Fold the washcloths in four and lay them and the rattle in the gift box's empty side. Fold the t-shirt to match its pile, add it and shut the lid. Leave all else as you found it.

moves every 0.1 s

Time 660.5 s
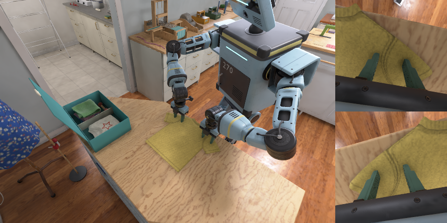C544 R519700441500600500570500428050e510614510 L559700400500600500569500428049e604626340

R500499501 L499494500
R500496501 L498485500
R500492501 L496474500
R499489500 L493468499e497482497
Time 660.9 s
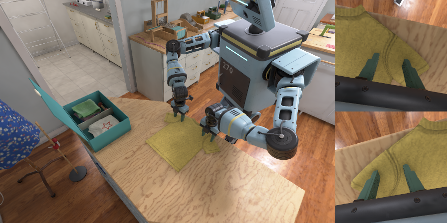C544 R519699441500600500570500428050e510613511 L558694400500600500569500428049e604623339

R499487500 L486472495e494483498
R499487501 L478479492e492487500
R500490501 L473485489
R499487500 L469485487
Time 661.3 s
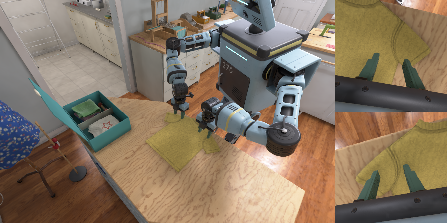C544 R518693441500600500570500428050e509609512 L550684397500600500569500428049e600617339

R498489503 L468488487
R496491505 L469488488
R494491506 L468487487
R493491506 L469488487
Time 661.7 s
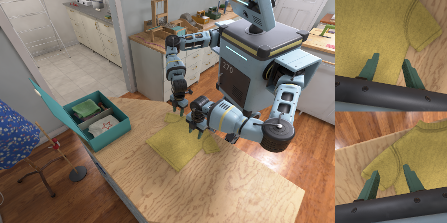C544 R517688443500600500570500428050e509607515 L535678392500600500569500428049e594614342

R494491506 L469488487e486491507
R494492506 L469488488e484491508
R494492506 L468491492e482495511
R494491506 L467495497500500501500e479498515
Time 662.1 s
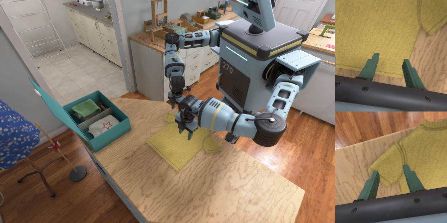C544 R514684446500600500570500428050e508605518 L521673387501600500569500428049e587611346

R493490506 L465498503499500502500
R494492507 L465502507
R494492507 L465504509499500501500
R493491507 L465502509
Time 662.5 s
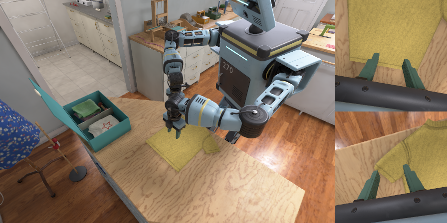C544 R511680449500600500570500428050e507602522 L506673390499600499569500428049e576612356

R493492507e499491507 L465502509498500501500
R494493507 L465502509498500502500
R493493507 L465502508
R493492506 L465502507499500502500
